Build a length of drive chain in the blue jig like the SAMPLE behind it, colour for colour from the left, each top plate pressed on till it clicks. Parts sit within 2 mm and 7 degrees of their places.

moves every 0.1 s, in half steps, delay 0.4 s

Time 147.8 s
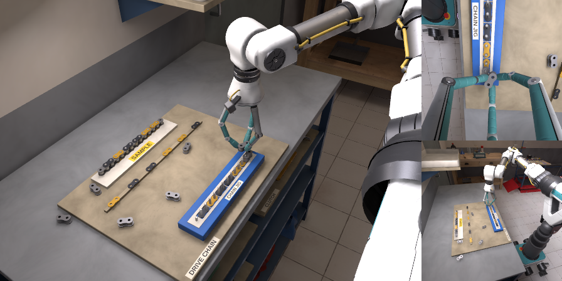C540 R519652430500600500448500585018t500486700i515508699m487508699e608564444

R492500470500458500500
R494502477500468500500
R497502486500480500500
hold
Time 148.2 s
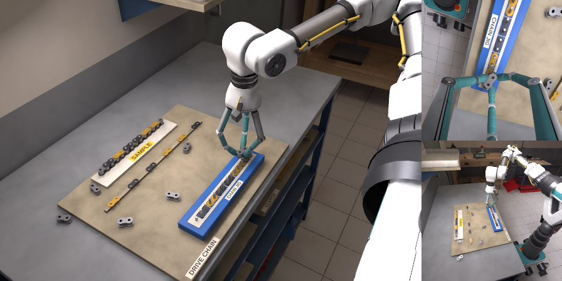C540 R517652424500600500427500569018t500486700i514509699m486508700e604561444

hold
hold
hold
R499498497500498500500
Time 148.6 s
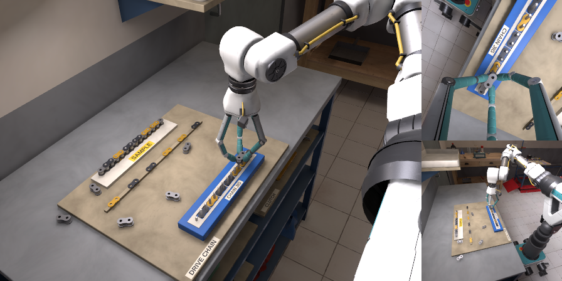C540 R516652421500600500415500553018t500486700i514509699m487508700e602560445

R499500497
R499504497499498497500
R499510497i496494499m506495497
R499516497
R499522497
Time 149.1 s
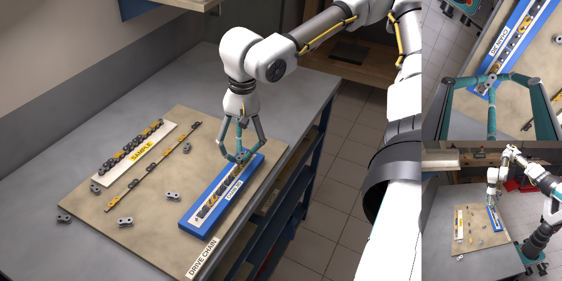C540 R516653420500600500414500551018t500486700i514509699m487508700e602560445

R499524497
R499522497
R499514497
hold
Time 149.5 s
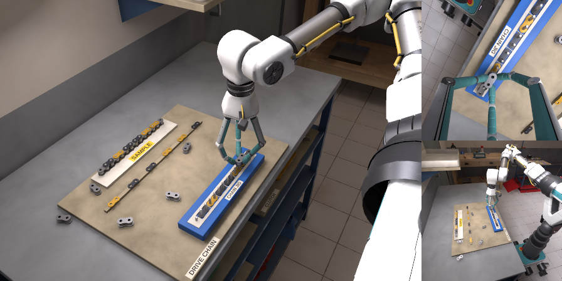C540 R516655420501600500414501551018t500486700i515508699m487508699e600560445

hold
hold
Rt500505499i496497499m504495499
Rt500502500i499499500m501498500
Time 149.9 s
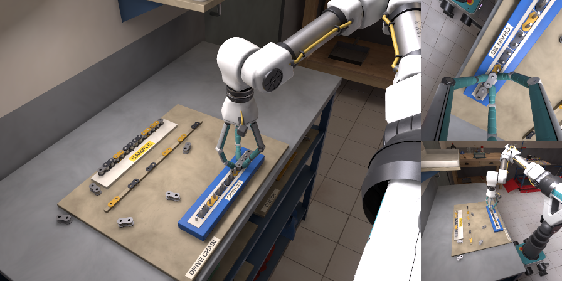C540 R516658421501600500414501551018t500486700i515508700m487508699e599560445

Rt500499500i501500500m499500500
Ri501501500m499501500
Rt500498500i502501500m499501500
Rt500498500i503501500m498501500
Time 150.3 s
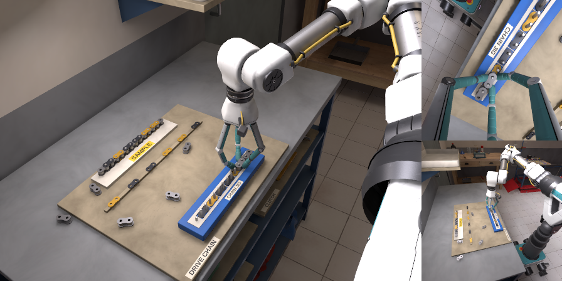C540 R515658420501600500414501551018t500486700i515508700m487508699e599561446

Rt500493500i505503500m495503500
Rt500489500i508505500m491505500
Rt500491499m493503500
Rt500496499
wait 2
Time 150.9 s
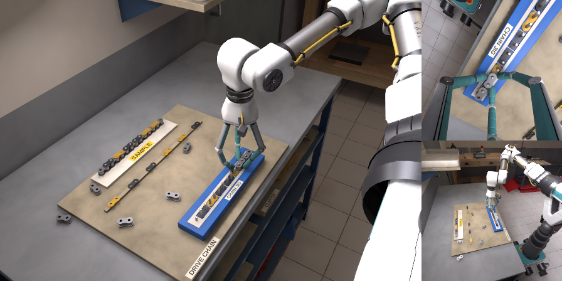C540 R515658420501600500414501551026t500481700i518510700m484510700e599561446

hold
R502486497
R499476497
R498466499
R491464503500498500500i499500500
R471472517502494501500
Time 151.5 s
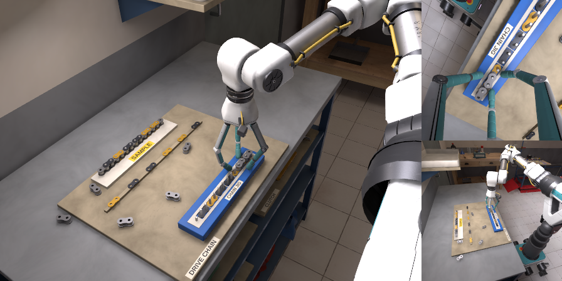C540 R515658420501600500414501551041t500473699i524514700m477513700e599561446

R450482531500490500500e463486501
R424492547500488500500e437484503
R405496561500486500500e420484503
R393500567501484503500
